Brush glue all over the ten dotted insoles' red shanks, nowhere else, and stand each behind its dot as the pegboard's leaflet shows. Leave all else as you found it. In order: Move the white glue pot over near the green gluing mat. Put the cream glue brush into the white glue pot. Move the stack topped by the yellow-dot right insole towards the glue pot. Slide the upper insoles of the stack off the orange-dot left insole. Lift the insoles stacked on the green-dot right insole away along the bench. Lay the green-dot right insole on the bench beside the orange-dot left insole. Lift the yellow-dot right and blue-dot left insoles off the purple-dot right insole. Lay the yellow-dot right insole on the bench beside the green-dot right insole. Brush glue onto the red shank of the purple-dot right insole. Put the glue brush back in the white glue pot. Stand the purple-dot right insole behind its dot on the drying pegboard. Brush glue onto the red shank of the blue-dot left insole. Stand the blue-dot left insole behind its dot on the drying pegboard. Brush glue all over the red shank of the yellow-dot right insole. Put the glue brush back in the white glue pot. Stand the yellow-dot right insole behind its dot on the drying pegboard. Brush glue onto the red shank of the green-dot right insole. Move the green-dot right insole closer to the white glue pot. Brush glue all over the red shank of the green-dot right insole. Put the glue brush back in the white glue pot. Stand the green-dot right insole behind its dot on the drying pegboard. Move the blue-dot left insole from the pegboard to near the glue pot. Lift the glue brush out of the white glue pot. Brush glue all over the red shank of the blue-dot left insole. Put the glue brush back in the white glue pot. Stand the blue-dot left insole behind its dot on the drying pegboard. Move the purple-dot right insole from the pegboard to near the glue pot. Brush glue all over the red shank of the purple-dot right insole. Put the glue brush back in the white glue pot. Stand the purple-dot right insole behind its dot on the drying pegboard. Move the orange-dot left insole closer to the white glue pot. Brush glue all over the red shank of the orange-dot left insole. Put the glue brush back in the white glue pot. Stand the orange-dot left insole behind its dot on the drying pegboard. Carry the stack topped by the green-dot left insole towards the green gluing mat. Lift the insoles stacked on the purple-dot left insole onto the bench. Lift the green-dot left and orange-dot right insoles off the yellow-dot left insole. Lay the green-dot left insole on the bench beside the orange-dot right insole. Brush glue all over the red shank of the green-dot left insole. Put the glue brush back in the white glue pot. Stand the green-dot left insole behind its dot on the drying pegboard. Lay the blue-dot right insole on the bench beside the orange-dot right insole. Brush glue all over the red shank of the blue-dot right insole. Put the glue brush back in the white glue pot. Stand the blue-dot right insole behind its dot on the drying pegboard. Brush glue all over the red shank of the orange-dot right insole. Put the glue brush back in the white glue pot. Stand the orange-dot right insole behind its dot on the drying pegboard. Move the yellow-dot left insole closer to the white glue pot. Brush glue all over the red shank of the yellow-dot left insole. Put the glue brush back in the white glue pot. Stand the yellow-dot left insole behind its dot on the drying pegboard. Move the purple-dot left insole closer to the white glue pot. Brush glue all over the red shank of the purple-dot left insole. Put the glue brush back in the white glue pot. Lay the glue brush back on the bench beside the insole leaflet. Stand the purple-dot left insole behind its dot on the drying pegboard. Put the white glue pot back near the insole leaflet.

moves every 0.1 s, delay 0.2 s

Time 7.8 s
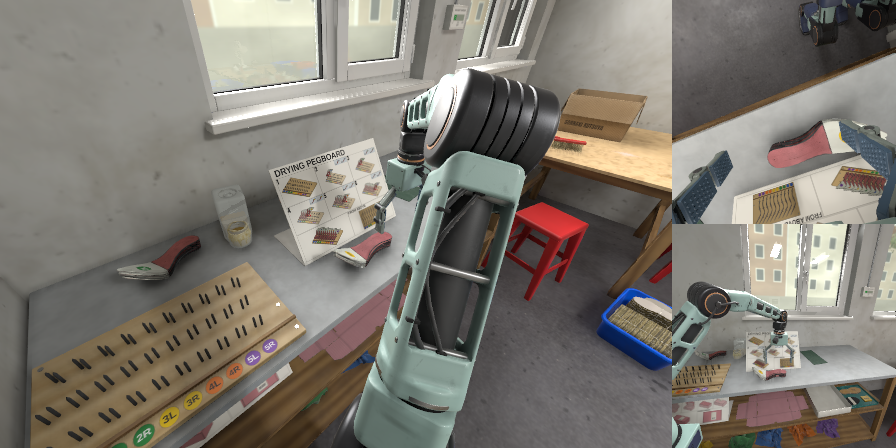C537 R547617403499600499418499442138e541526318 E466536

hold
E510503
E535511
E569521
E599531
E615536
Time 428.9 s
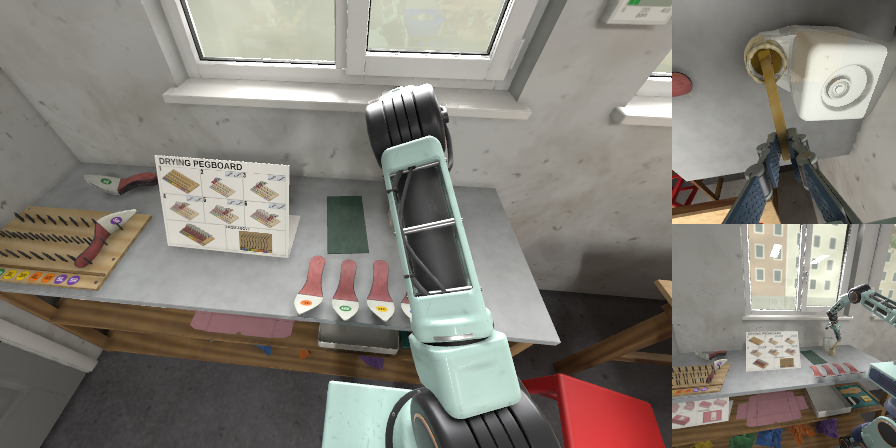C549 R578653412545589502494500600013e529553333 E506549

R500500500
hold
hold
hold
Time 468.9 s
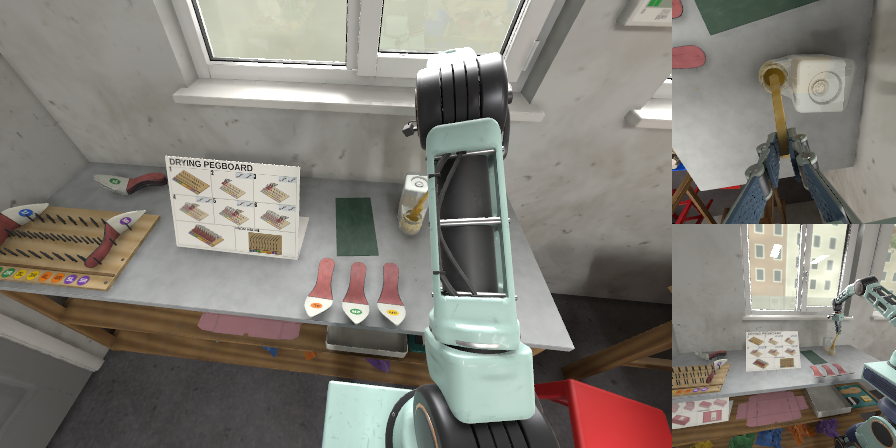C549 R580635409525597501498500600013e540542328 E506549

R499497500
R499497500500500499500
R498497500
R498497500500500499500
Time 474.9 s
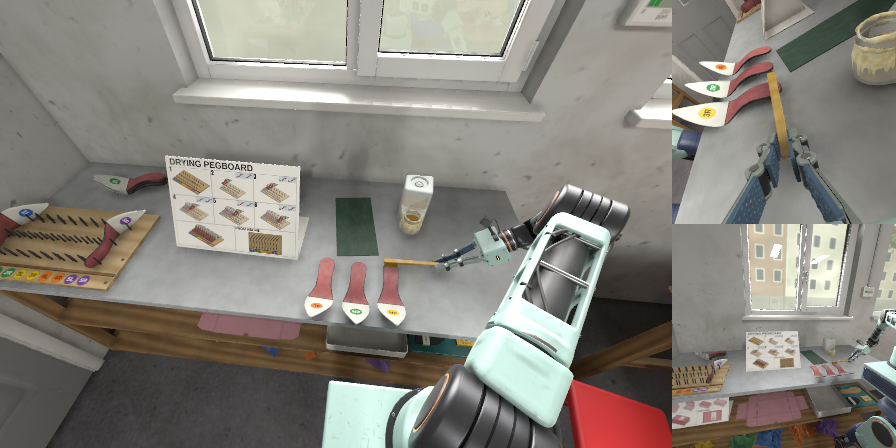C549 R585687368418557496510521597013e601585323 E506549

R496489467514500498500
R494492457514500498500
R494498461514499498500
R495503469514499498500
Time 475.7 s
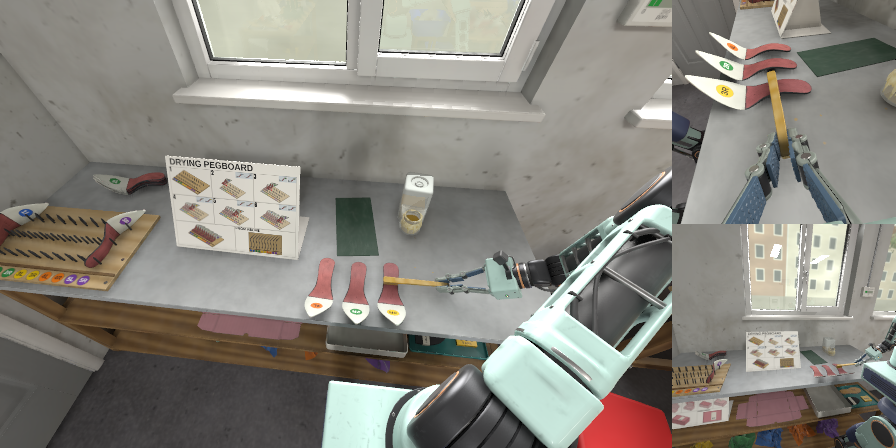C549 R583684347421558519511482598013e610564306 E506549

R498504484505500498500
R499504485500500499500
R499503487495500500500
R500501490491500501500
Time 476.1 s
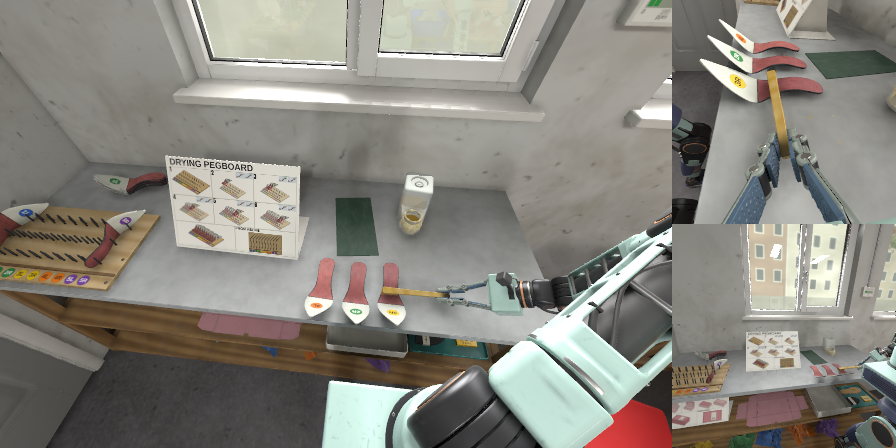C549 R582686340423558526510470595013e615563300 E506549

R500496502489500501500
R501492516488499502500
R503491529487499502500
R505493536486500502500
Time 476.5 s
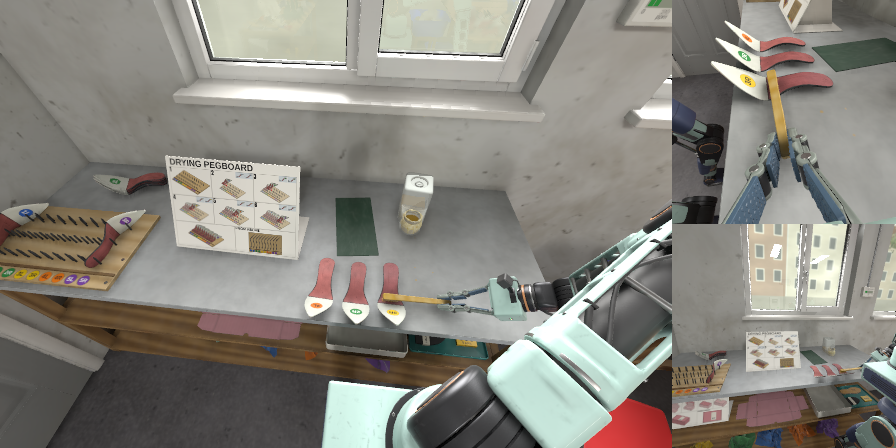C549 R582687336422559521511479597013e612562302 E506549

R504497535486500501500
R504501531487501501500
R503503526487501501500
R503504521488501501500
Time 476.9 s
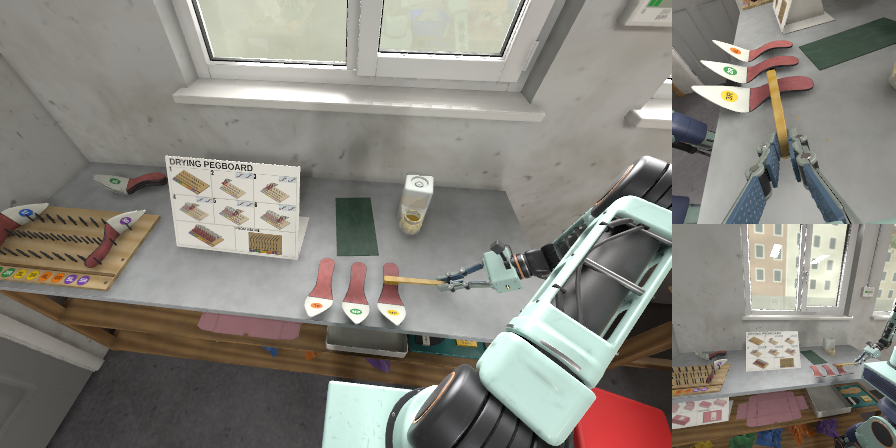C549 R583683349421561508510500600013e604566314 E506549

R502504519492500500500
R502504518496500500500
R503504517498500499500
R503503516
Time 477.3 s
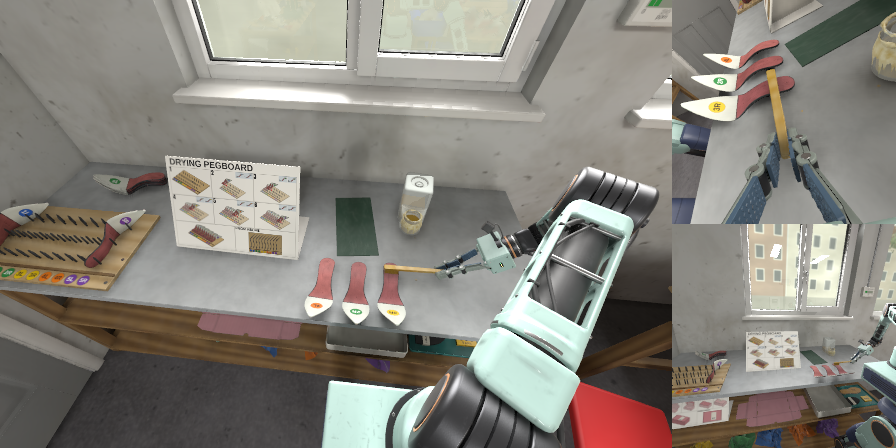C549 R584685361420560496509520598013e600576322 E506549

R502503515502501499500
R501502512504501500500
R500497499509500499500
R499491483513500498500
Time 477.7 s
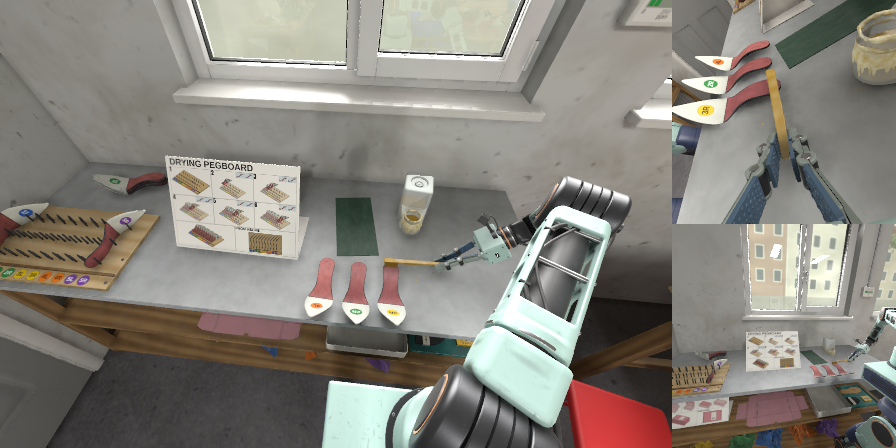C549 R585686367421561494509521597013e599582324 E506549

R496489467514501498500
R494492458514500499500
R494498461514499499500
R496503470513499498500
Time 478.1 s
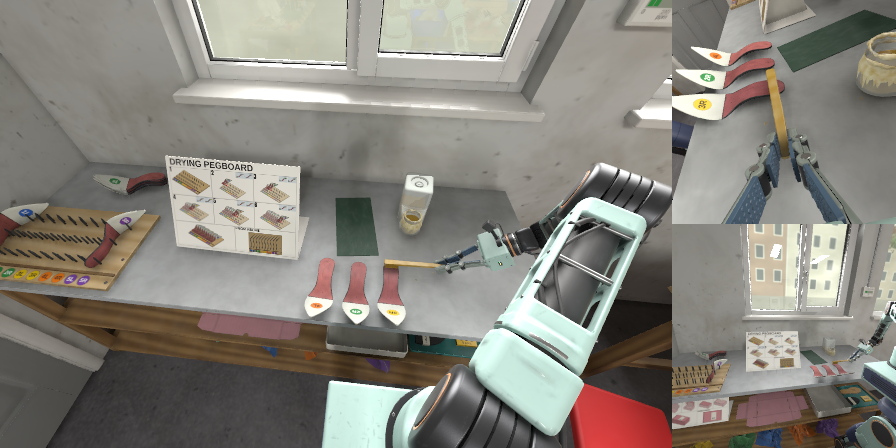C549 R585684362422563506511504599013e602570318 E506549

R498503483508499499500
R499501495
hold
hold
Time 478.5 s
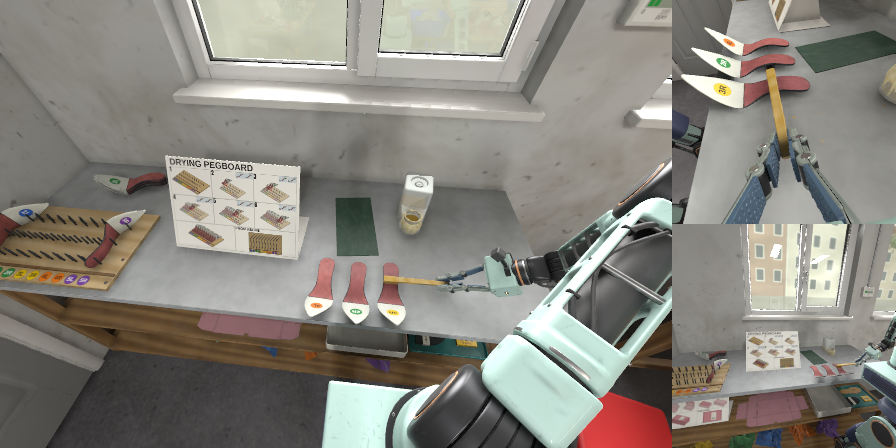C549 R583684349424562518511485598013e608562308 E506549

R499502492505500499500
R498504485510500498500
R498504482510501498500
R498504483508501499500
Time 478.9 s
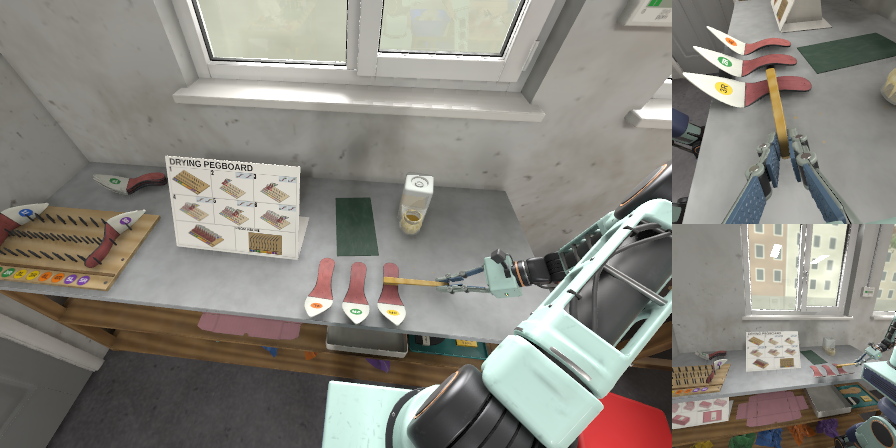C549 R583684347424562519510482598013e609561307 E506549

R498504485504500499500
R499504485
R499503486495500499500
R500502490491500500500
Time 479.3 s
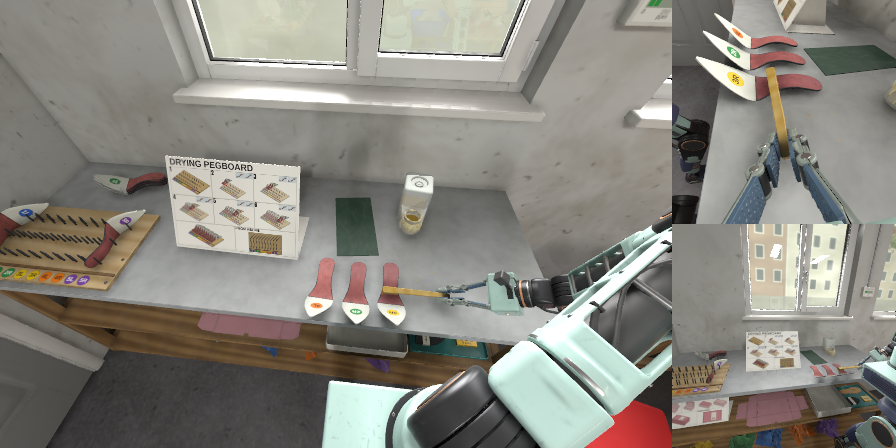C549 R582686340425561527510470595013e614560299 E506549

R500496503489499501500
R501491516488499502500
R503490529487500502500
R504492536486500502500
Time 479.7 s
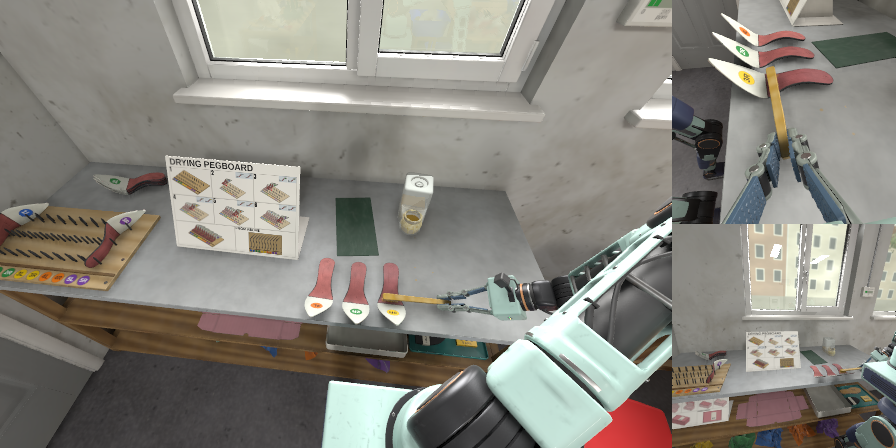C549 R582686337425563520510481598013e611559302 E506549

R505497536486500502500
R504501532486501501500
R503503526487501501500
R503504521489500500500
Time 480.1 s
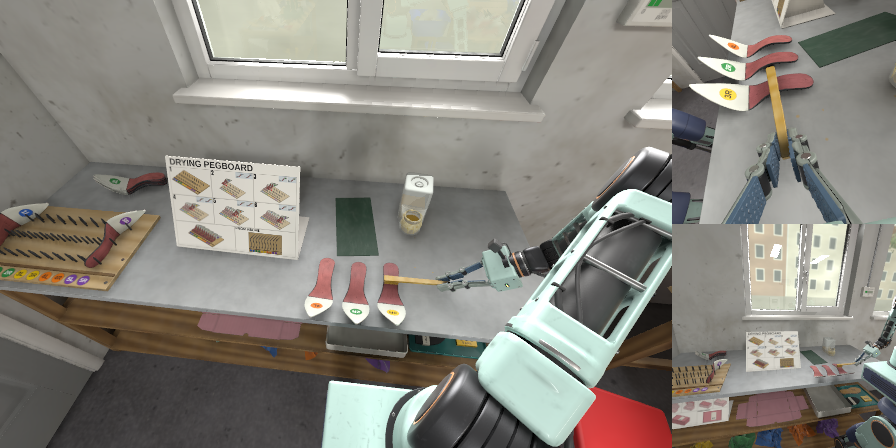C549 R583683351424564506510502600013e603563314 E506549

R503504519492500500500
R502504517495500500500
R502504517
R502504516
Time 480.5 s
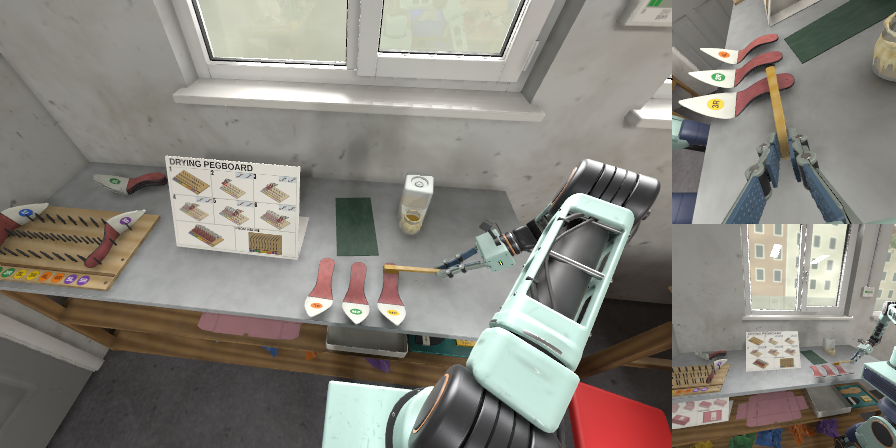C549 R585684361423564494509520598013e598573322 E506549

R502503516502501499500
R501502512504501499500
R500496499508500499500
R499490483512500498500
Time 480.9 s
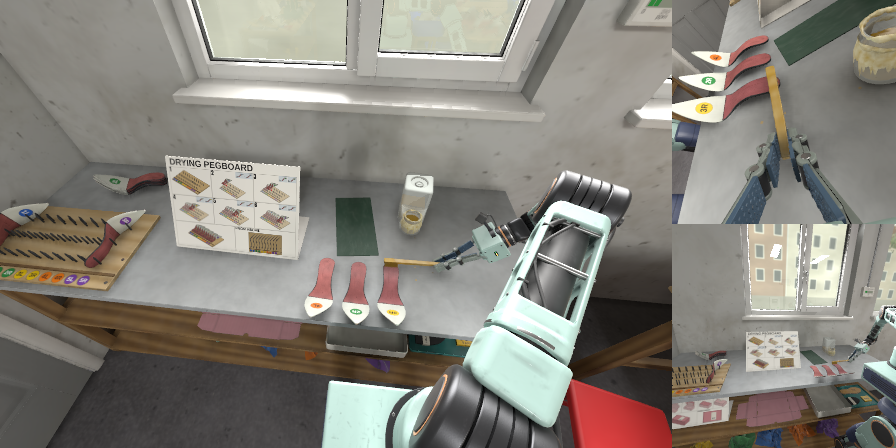C549 R585686368424564494510521597013e597579325 E506549

R496489467515500498500
R494493457514500499500
R494499460514500499500
R496503468514499498500
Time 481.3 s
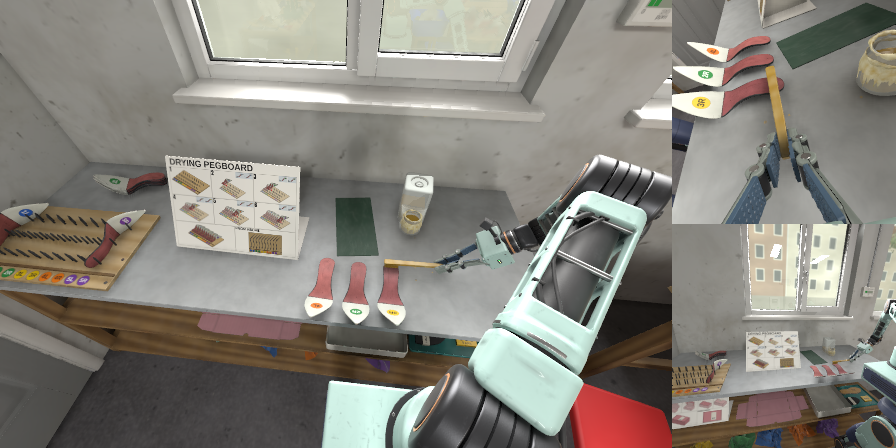C549 R585683362425566505511504599013e600567318 E506549

R497505476513499498500
R497505481511500498500
R497504483510500498500
R498504483508500499500
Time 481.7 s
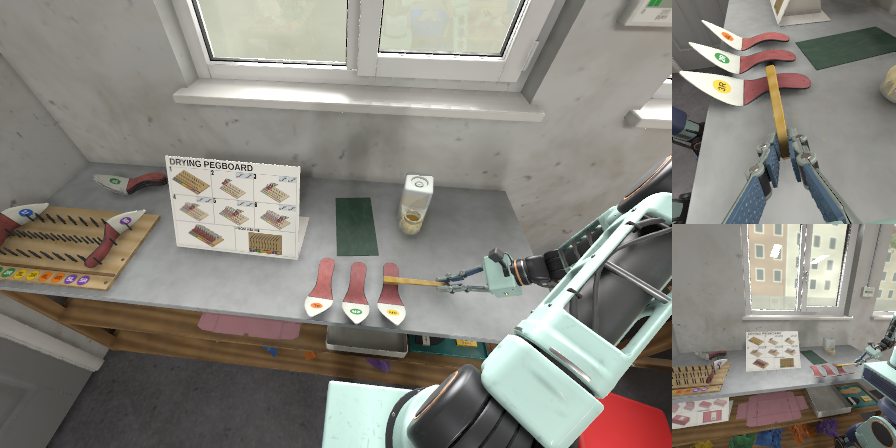C549 R583684347427565520510482598013e607558306 E506549

R499505484504500499500
R499505485
R499503487495500500500
R499501490491500501500
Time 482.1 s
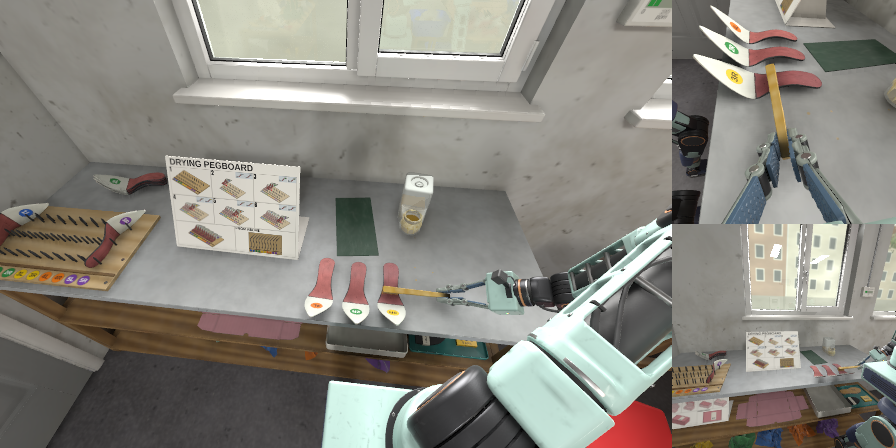C549 R582686340429564528510470595013e612557299 E506549

R500496503489499501500
R501491516488499501500
R503489529487500501500
R505492536486500502500
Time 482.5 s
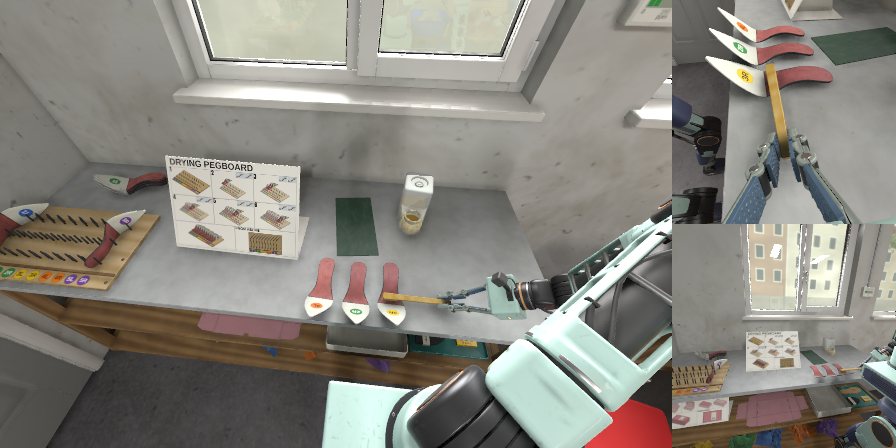C549 R582686337428566521510481598013e610556302 E506549

R505497536486500502500
R504502532486500501500
R503503526487501501500
R503504522488501501500
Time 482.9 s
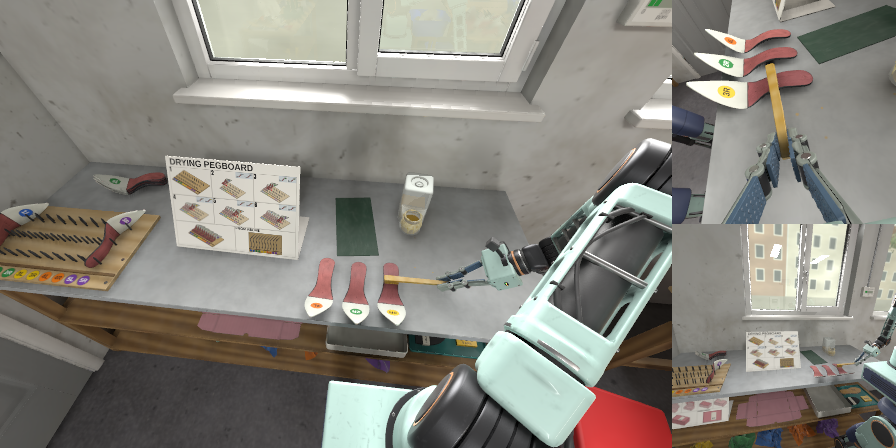C549 R583683351427568505510502600013e601560314 E506549

R503504519492500500500
R502504518495500499500
R502504517
R502504516
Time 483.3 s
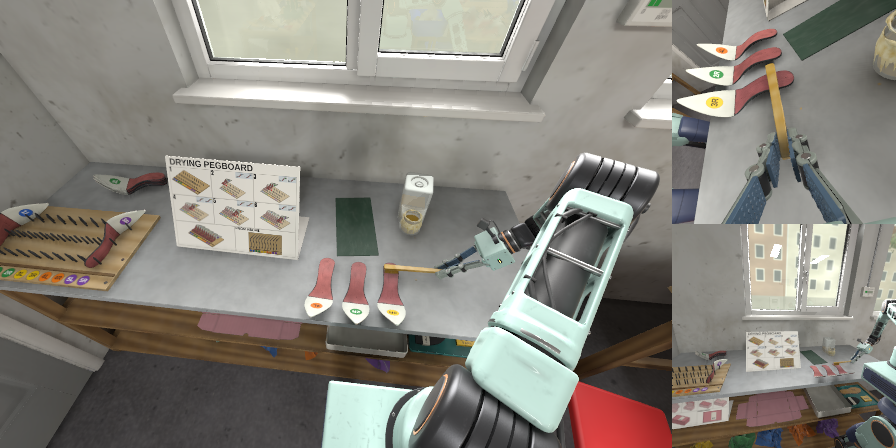C549 R585684361426567493509520598013e597571323 E506549

R502504515502500500500
R502502512504500499500
R500496499509500499500
R498490483513501499500
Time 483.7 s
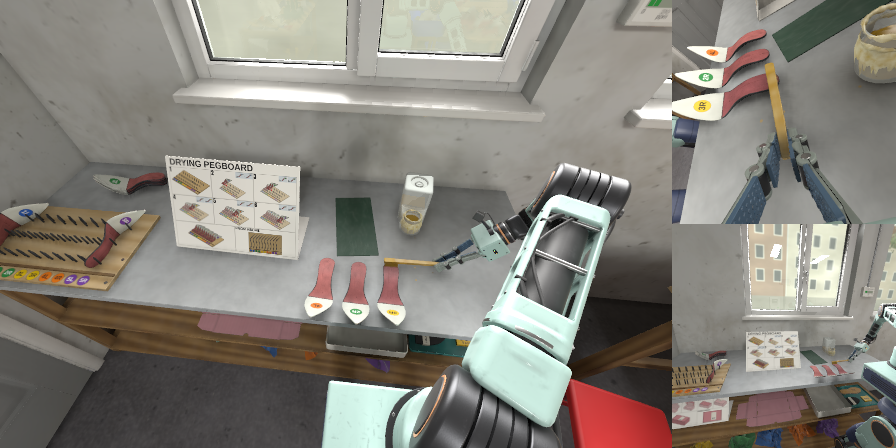C549 R585686368427568492509521597013e596577325 E506549

R496489466514501498500
R494492458514500498500
R494498461514499498500
R495504468514499499500
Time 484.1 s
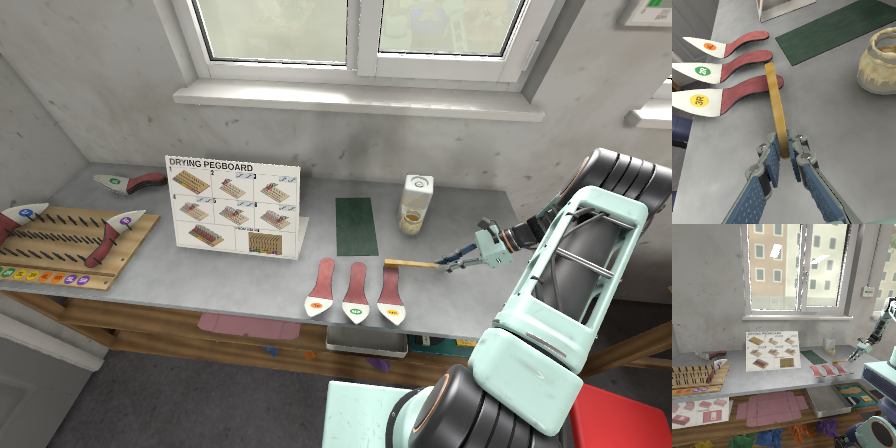C549 R585684364428569503511507599013e599564319 E506549

R496505475513499499500e514492478
R498505481511500498500
R498504484509500498500
R497505483508500499500
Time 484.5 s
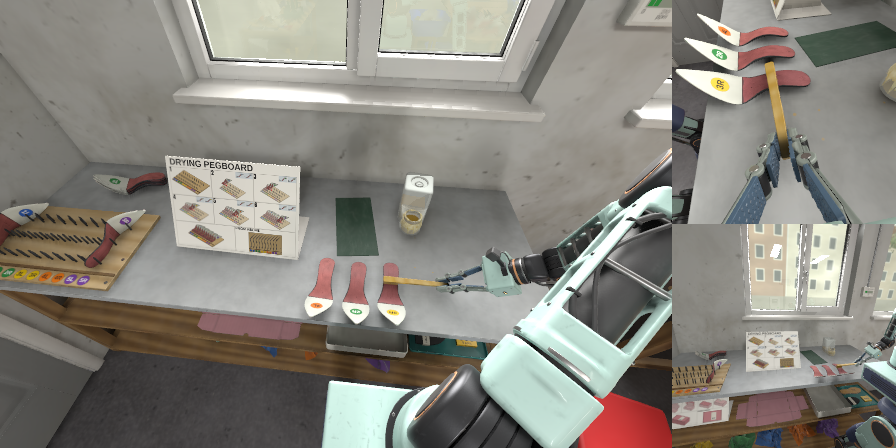C549 R582683347430568520510482598013e605555307 E506549

R498505484505500499500
R498505485501500499500
R499503486495500500500
R500501490491500501500
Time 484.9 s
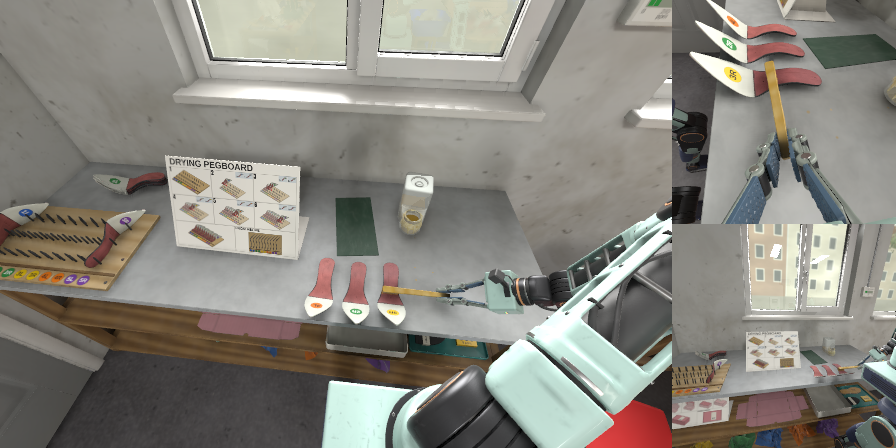C549 R582685340432567528510470595013e610555299 E506549

R500496503488499501500
R501491516488499501500
R503489529487500501500
R505491537486500502500
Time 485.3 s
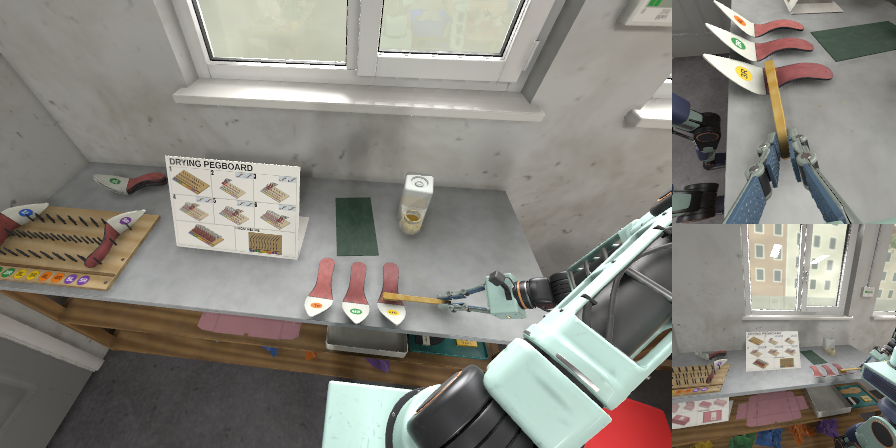C549 R581686337431570521510481598013e607554303 E506549

R505497536486500502500
R503502529487500501500
R502502516
R501501505498501500500
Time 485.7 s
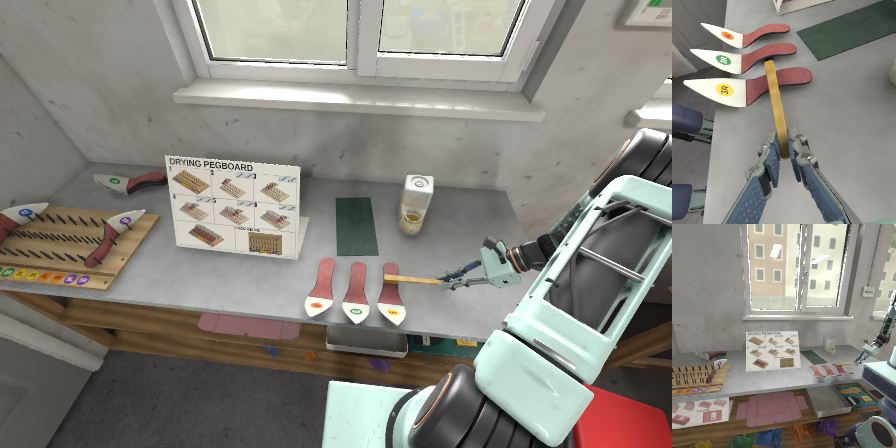C549 R583682350430571505510503600013e598557315 E506549

hold
R500500500
R500500502
R501501509495500500500
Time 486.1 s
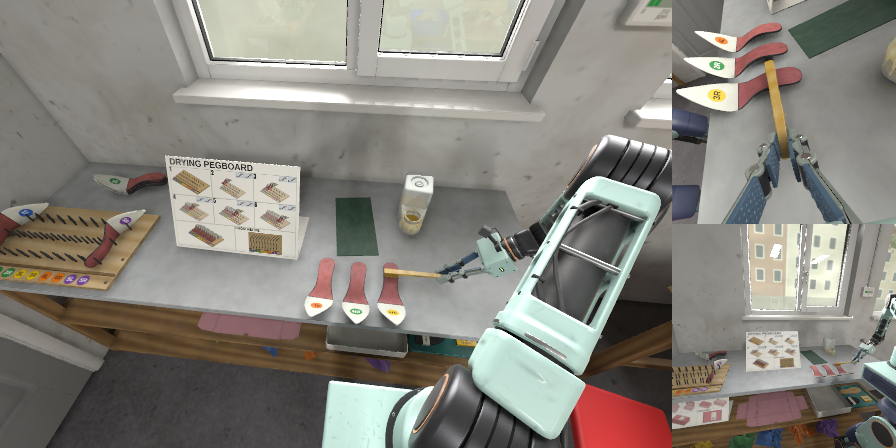C549 R584683355430571500510509599013e596561319 E506549

R502503517490500501500
R502504520491500501500
R502504518495500500500
R503504516498500499500
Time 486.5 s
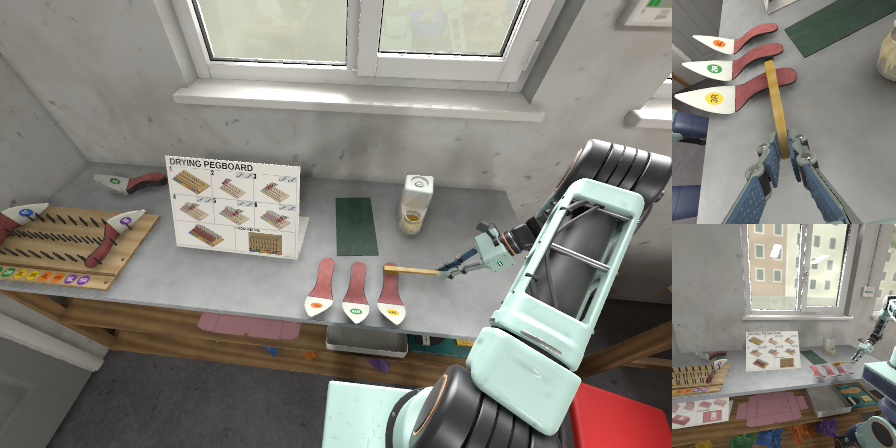C549 R584683359429571495510517598013e595565322 E506549

R502504516500500499500
R502504515502500499500
R502502512504500499500
R500496499509500499500
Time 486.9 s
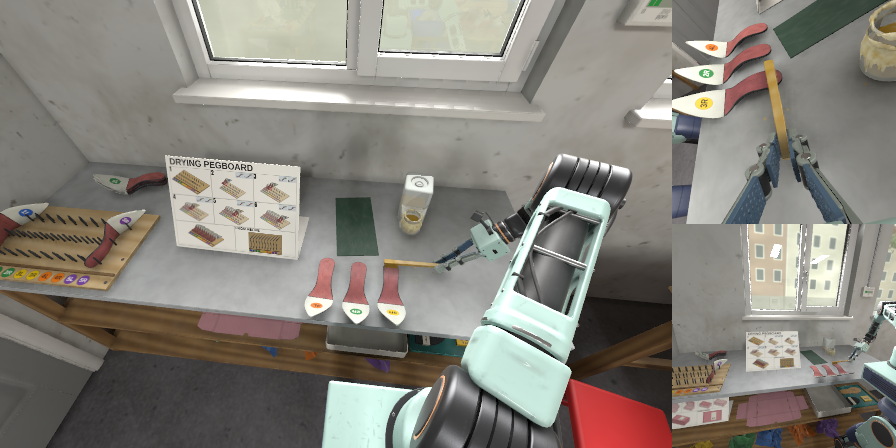C549 R585685366430571491510522597013e593573326 E506549

R498490484513501499500
R496489466514501498500
R494492457514500498500
R494498460514499498500
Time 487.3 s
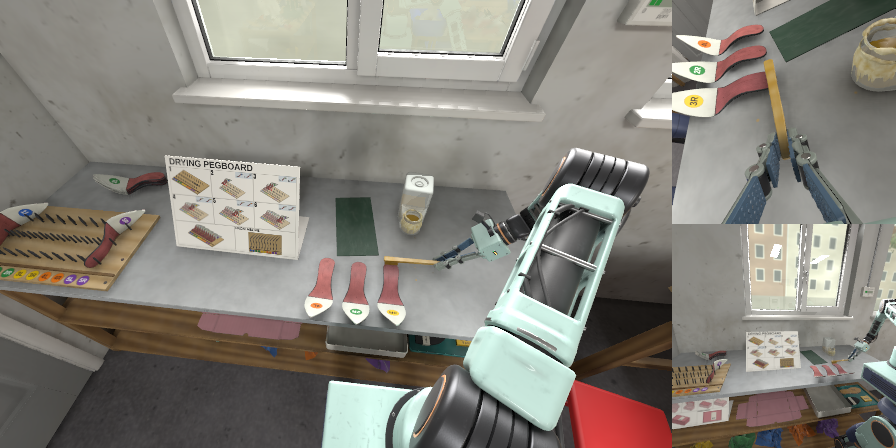C549 R585684366431572500510509599013e595567323 E506549

R496504467514499498500
R496506475513499499500
R497504480511500499500
R498504483509500498500
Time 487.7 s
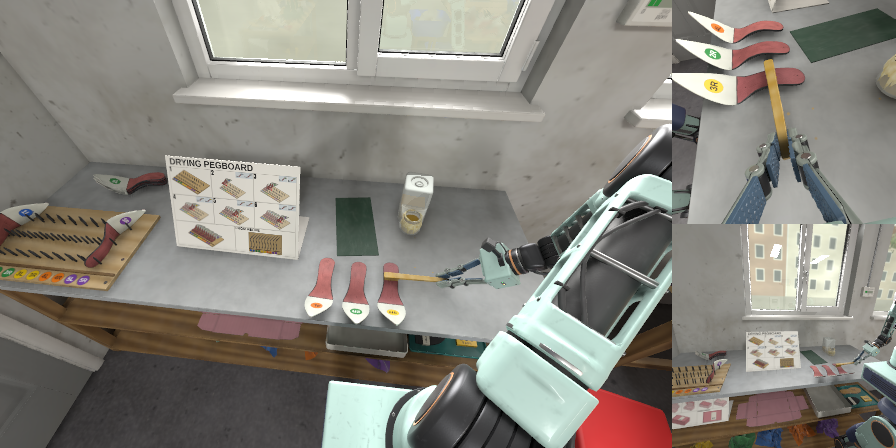C549 R583683349434573517511487599013e601553309 E506549

R497505484508500498500
R498505484505500499500
R499504485501500500500
R500503487495500500500
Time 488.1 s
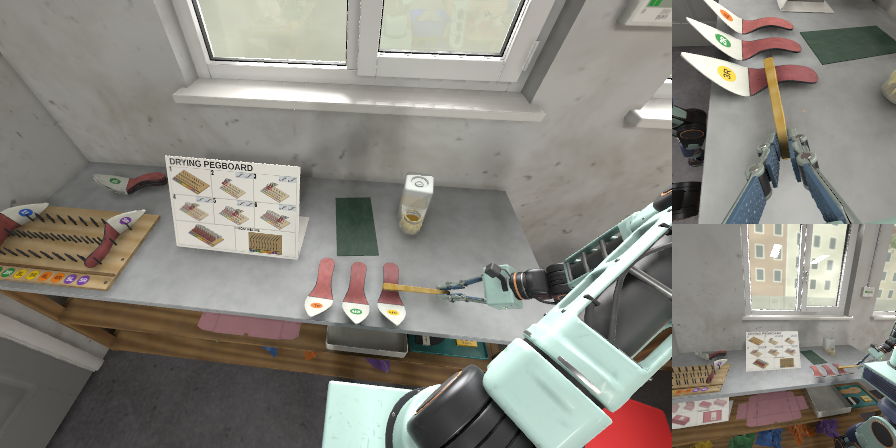C549 R582685341435571528510472595013e608552300 E506549

R499502490490499501500
R499496503489499501500
R501491517488500501500
R503489529487500502500
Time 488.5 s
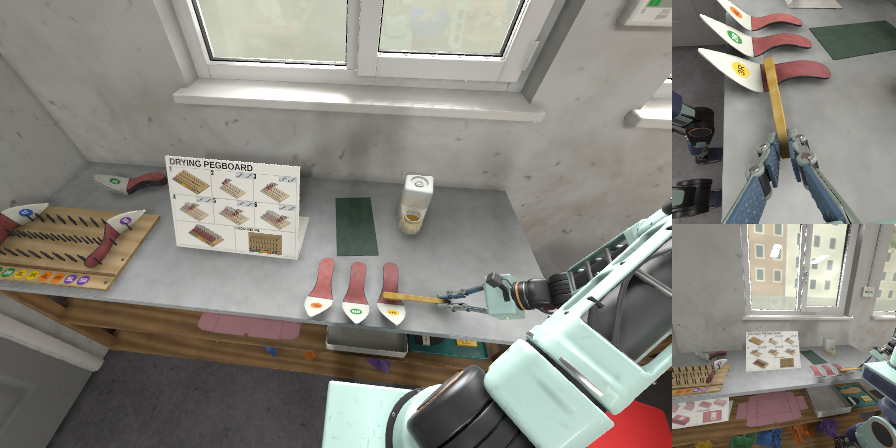C549 R581686336435572524510477597013e608551300 E506549

R505492536486500502500
R505497536486500501500
R504501532486500501500
R504503526487501501500
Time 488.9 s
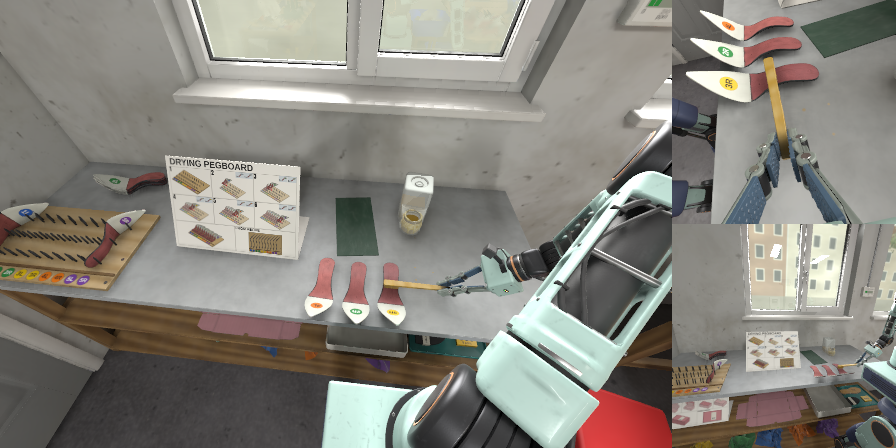C549 R583682347433574509510497599013e598553312 E506549

R503504522489501501500
R502504519492500500500
R502504518495500499500
R503504516
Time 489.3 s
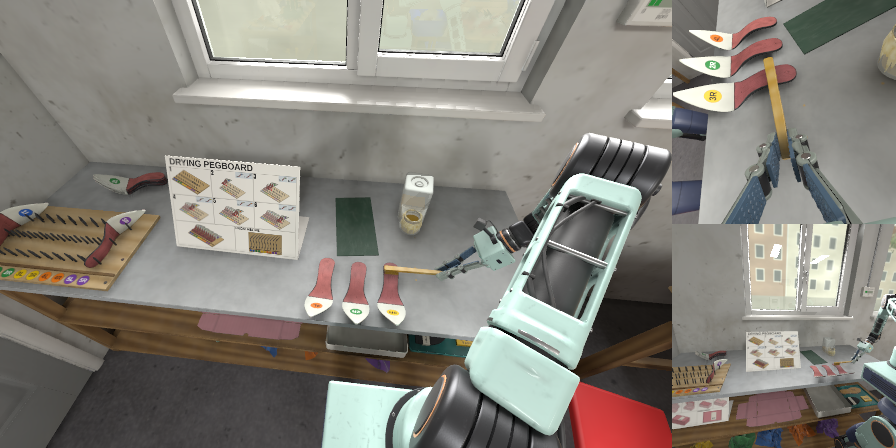C549 R584683358433574495510515598013e593563323 E506549

R502504516
R502504515502500500500
R502502512504500499500
R500496499509500499500
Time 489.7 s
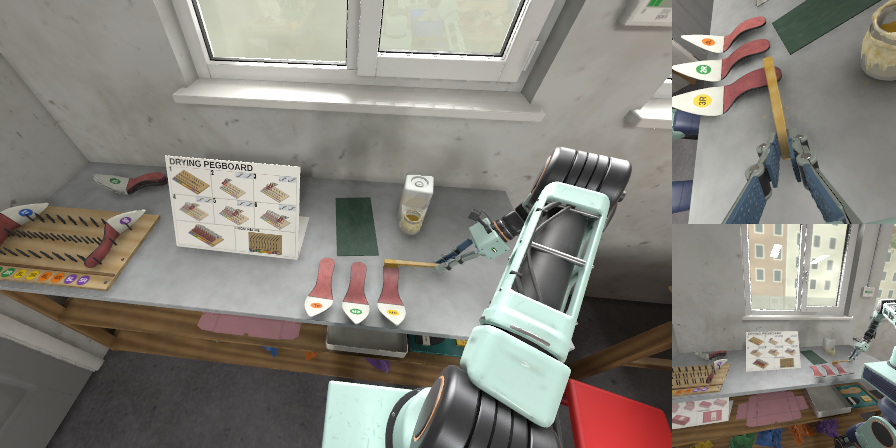C549 R585685366433574490510522597013e591570327 E506549

R499490483513501498500
R496489466514501498500
R494492457514500498500
R494499461514499499500
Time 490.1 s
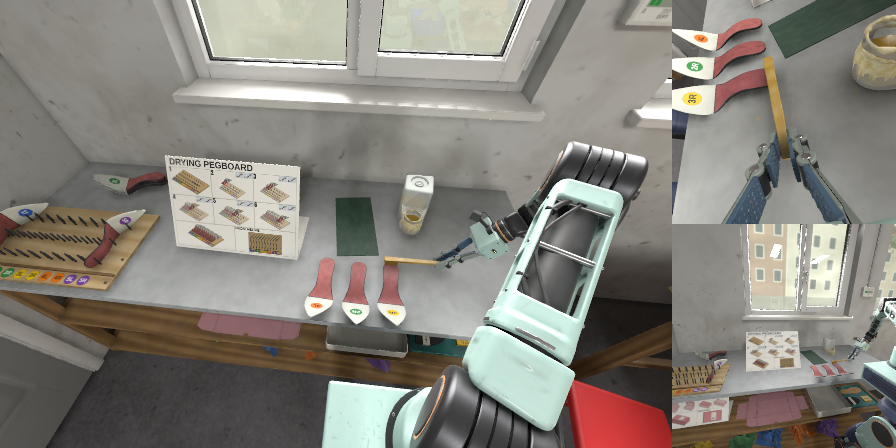C549 R585684367434575497510512599013e593564323 E506549

R495504468514499499500
R496505475513499498500
R497504480511500498500
R497504483509500498500
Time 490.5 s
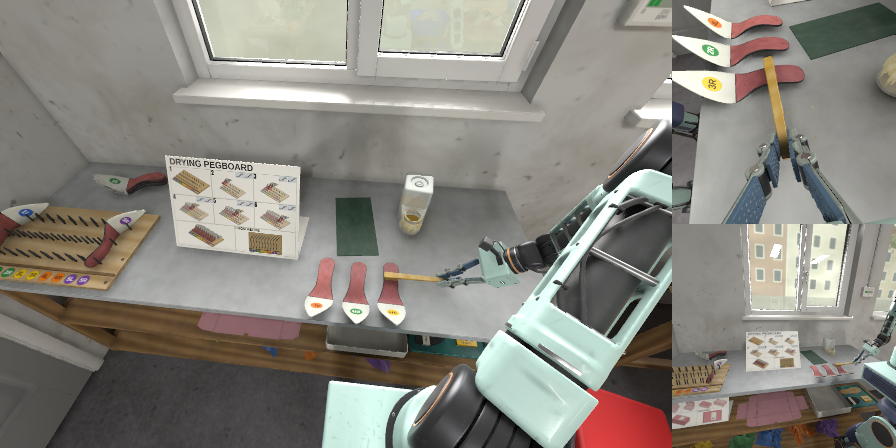C549 R583682350436575517511487599013e600551309 E506549

R497505483508500499500
R498505484505500499500
R499505485501500500500
R499504487495500500500
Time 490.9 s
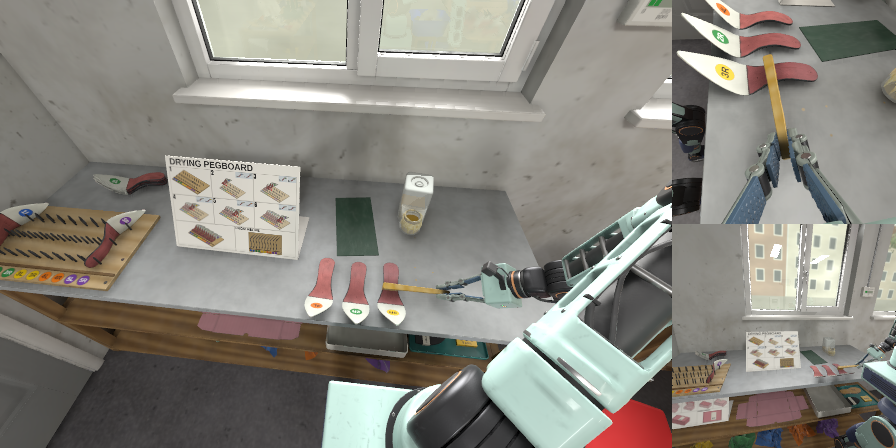C549 R582684341439574528510472595013e607549300 E506549

R499501490491500501500
R500495503489499501500
R501490516488499501500
R503490530486500501500
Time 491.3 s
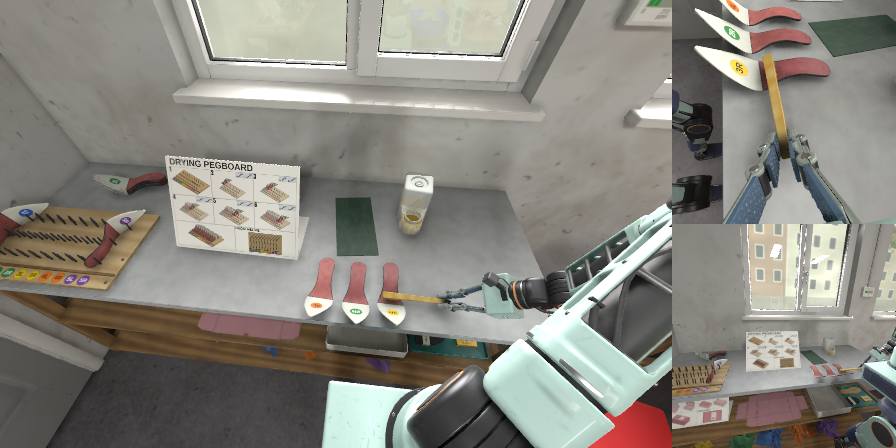C549 R581686336439575525511477597013e607549299 E506549

R505492537486500501500
R505497537486500502500
R504501532486500502500
R504503526487501501500
